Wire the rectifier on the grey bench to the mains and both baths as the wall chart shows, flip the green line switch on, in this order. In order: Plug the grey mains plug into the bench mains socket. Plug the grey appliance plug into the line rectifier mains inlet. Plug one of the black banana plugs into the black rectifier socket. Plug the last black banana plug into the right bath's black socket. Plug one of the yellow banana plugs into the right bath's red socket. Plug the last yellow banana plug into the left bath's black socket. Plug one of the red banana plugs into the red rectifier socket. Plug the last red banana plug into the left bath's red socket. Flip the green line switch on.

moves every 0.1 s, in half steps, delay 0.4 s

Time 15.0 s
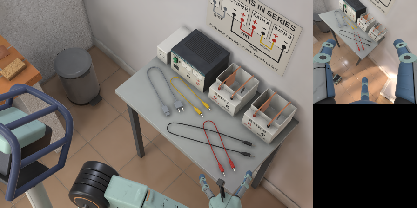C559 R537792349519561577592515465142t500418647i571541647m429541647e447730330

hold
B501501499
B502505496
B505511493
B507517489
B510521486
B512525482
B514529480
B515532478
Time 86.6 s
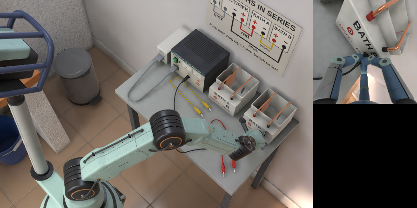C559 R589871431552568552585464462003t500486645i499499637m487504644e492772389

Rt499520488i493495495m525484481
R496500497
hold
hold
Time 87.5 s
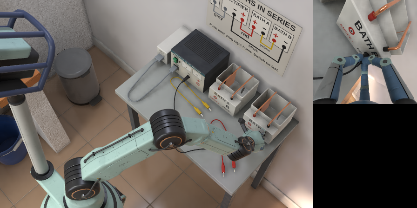C559 R588871430552568552585464462002t500487645i500501638m488506645e492772389

Rt500502499i499499500m503498499
R497500495t500498500i501501500m499501500
R495500495
R493498495
R490496490i502501500m499499499
R479488484500502500500t500497500i504502501m497500500
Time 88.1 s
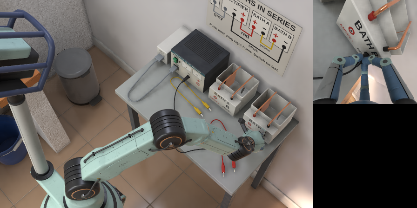C559 R588871430552568552585464462003t500486645i500501638m487506645e492772389

R460472483500504500500t500496500m496501500
R444464494500510500500i509505504m497502501
R431472520500522500500t500497501i511506506m498502501
R430486540500532500500i511506506m499502501
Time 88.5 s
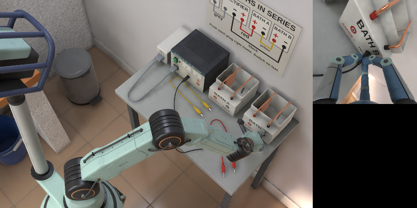C559 R587871429552568552585464462006t500484645i501501638m486508645e491770388

R439496544498532500500t500498501i508504504
R450500540498528502500i505503502m499501501
R454502538500528502500i503502501
R459502535502528500500i502501501
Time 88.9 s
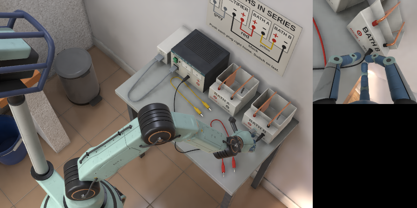C559 R576865428557567547581464454017t500480645i509506642m482509646e482760390

R461500536500528500500
R463500536500528500500
R458502539500532500500
R456502539498534500500
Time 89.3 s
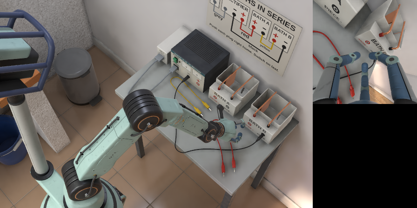C559 R564864437566568533569464437026t500479646i517510646m481511647e473754398

R452502540498536500500
R449502544500540500500
R449502546500540500500
R449502546500540500500
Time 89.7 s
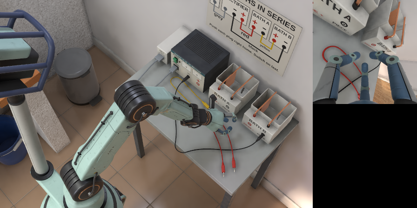C559 R556865445572567519553465423027t500479646i518511647m481511647e467753406

R449502546500538500500
R446502549498538500500
R444500551498540500500
R442502552500540500500
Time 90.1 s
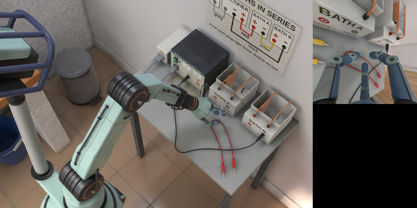C559 R545865454574567498530465411027t500479646i518511647m481511647e462756416

R441506554500538500500
R444514553498536500500
R456530541498532500500
R475542526500524500500
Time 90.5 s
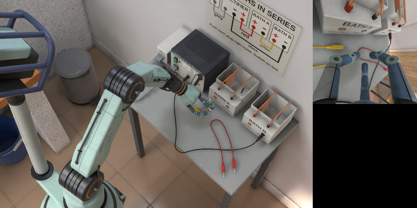C559 R533865463570568477504464407027t500479646i518511647m481511647e457762427

R494538509500512500500
R502526500500504498500
R503514496
hold
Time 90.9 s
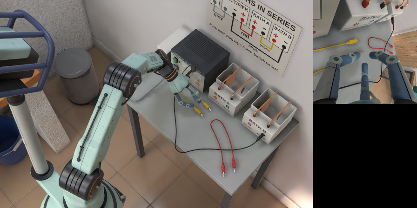C559 R521868474561568459479464409027t500479646i518511647m481511647e454773438

hold
R516508489
R530520479
R526524480
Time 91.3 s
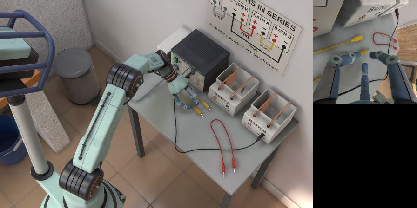C559 R520874475559567455473464411027t500479646i518511647m481511647e455779442

R517524487
R507520493
R505514497m501500500
R502508500t500503499i495497498m505497498
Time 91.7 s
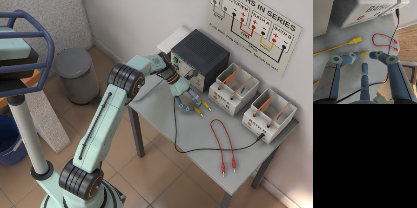C559 R523876472559567456474464411027t500479646i518511647m481511647e457779441

R500506500t500504500i496498500m504497500
Ri496498500m504498500
R500504500t500503501i497498501m503498501
R500504500t500503501i496498500m504498500
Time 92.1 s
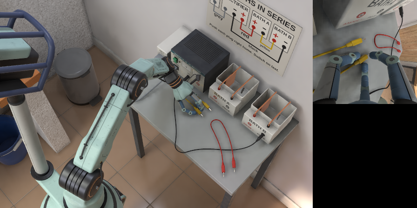C559 R526881470559567456474464411027t500479646i518511647m481511647e459782441

Ri499499500m501499500
R500504500t500502498i496497497m505496496
Rt500505496i491495494m510493493
Rt500508495i488493493m514491491
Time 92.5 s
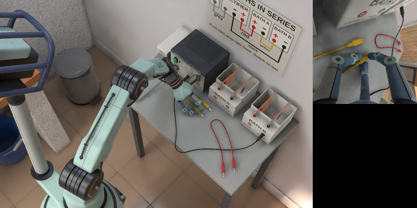C559 R526882471559567456474464410017t500483646i514508647m486508647e459782441

Ri492495495m511491493
Rt500504499i499499500m506493497
R500502500
Rm506492496
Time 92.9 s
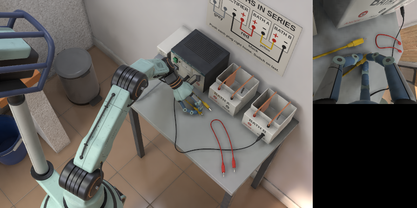C559 R526882471559567456474464410010t500486645i509505644m488508646e459782442

Rt500505498i498499499m507491495
Rt500506497i496498498m509490494
R500500500t500507497i495498497m510489493
R500488500
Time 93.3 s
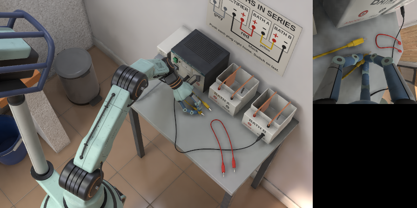C559 R526882471559567456474464410007t500486645i506503643m489509646e459782442

R500470498500498500500t500505497i498499498m507490494
R503450494500484500500t500504498i502501501m505491496
R508438489500472500500
R518440477498464498500t500505498m505491496
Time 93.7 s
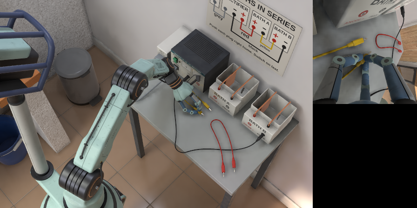C559 R526882471559567456474464410006t500486645i506503642m489508646e459782442

R530456467498462498500t500504498m503493497
R537476462498462498500t500503499i502501502m502494498
R538488460500462498500i501501501
R538496458500462498500i501501501m502495498
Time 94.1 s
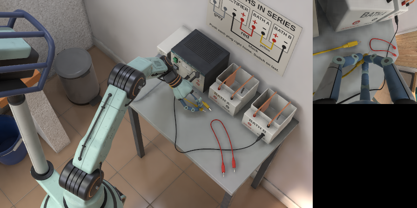C559 R527872470564567462484464408007t500485645i505503642m489507646e457773437

R538498458500462498500t500504498
R538500458500462500500
R538500460500462500500
R538500460500460498500m504494497
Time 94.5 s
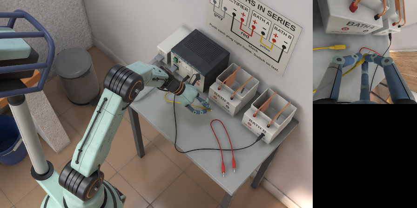C559 R534866462574565482510463407009t500484646i507504644m488507646e458761426

R537500462501462496500m503495498
R537500462500462498500t500504498i499499499m504494497
R540500461500460498500i501500500m503495498
R542500459500460498500i499499499m504494497
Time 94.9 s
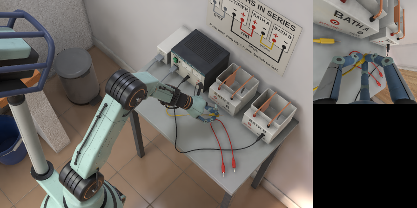C559 R543866454577564503535463414009t500485646i507505644m488507646e461755416

R542500457500460498500i501500500
R544502457502460498500t500503499m503495498
R550506460502460498500m504495497
R550516471502464498500t500505498i498499499m505494496
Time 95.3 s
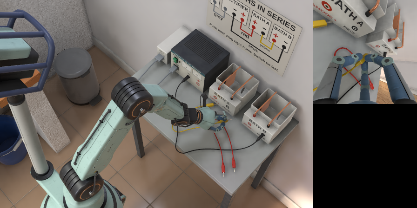C559 R551866446574562525557462427009t500485645i507504643m488507646e467753406

R548526482500468498500t500504499i500500501m503495498
R535526496500480500500i500501500
R521522506500490500500t500504498
R509512508
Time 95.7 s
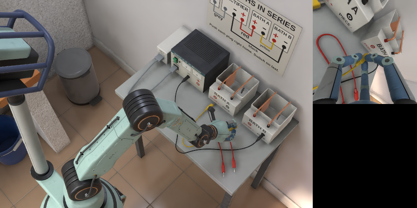C559 R561866438565561545575461446009t500485646i508504643m488507646e475756396

hold
hold
R501500504497498506500
R507498507492496509500i500499500m504495497
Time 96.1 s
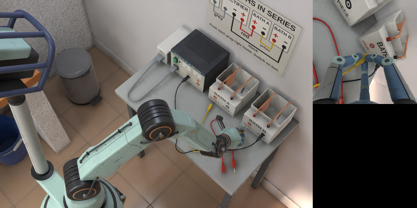C559 R569871436557561555582461459009t500485646i507505643m487507646e484763393

R509498508490496508500
R507498505490496508500
hold
R502500500
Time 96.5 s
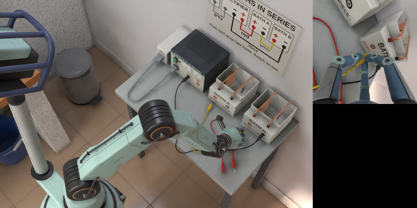C559 R569872437555562555583461460009t500485645i507505643m487507646e484763393

hold
hold
R502496509
R508496514
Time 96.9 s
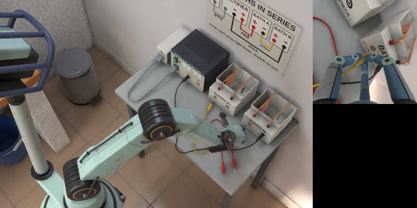C559 R570872438550568553586464464009t500485645i507504643m488507646e484763393

R508500512
R507504505
R508504501
R506504501
R504504501
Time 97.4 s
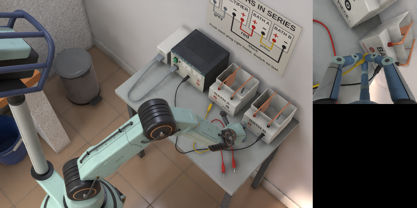C559 R571871440550568553586464465009t500485645i507504643m488507646e484764394

R504504501
R504502501
R504500503
hold
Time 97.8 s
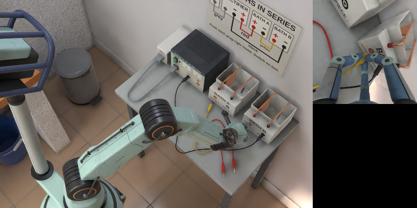C559 R573872440550568553586464464009t500485645i507504643m488507646e485765394

R501498504
hold
hold
hold
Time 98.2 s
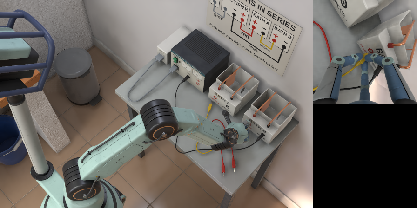C559 R573872441550568553586464464009t500485645i507504643m488507646e486766395

hold
R502498500t500505498i498499499m505494497
R502496500t500509496i494497496m509492494
R504496503m509491494
R505498505t500509496i495497497m510491494
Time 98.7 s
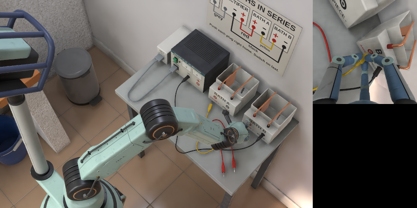C559 R573872441550568553586464465009t500485645i507504643m488507646e486766395

R509500508t500511494i494497497m513489492
R510500510t500514493i492496496m516488490
R512500512t500516492i491495494m518487488
R512500512t500518490i488493492m521485485
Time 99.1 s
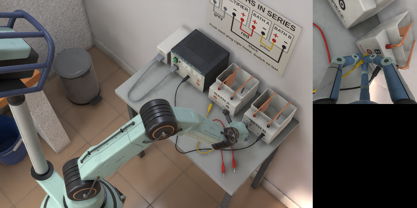C559 R574871441550568553586464464006t500486645i504502641m488507646e486765395

R514500515t500520488i487493490m524485482
R515500517t500521488m526485481
Ri490495493
R510502510t500521488i492495494
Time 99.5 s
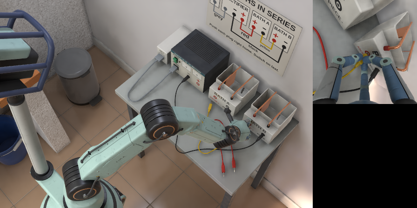C559 R575871442550569553586464465004t500486645i502501640m487505646e486766395

hold
Rt500521487m525483480
R500502500
R493502495
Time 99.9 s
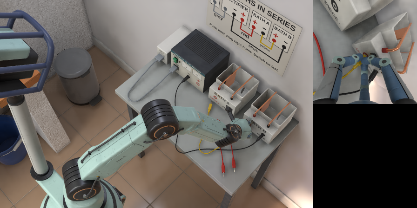C559 R577871444550569553586464464003t500486645i499499638m488506646e487767396

R493502493
R493500493t499518489i495496496m522482482
Rt499520488i493495495m524480480
Rt499520488
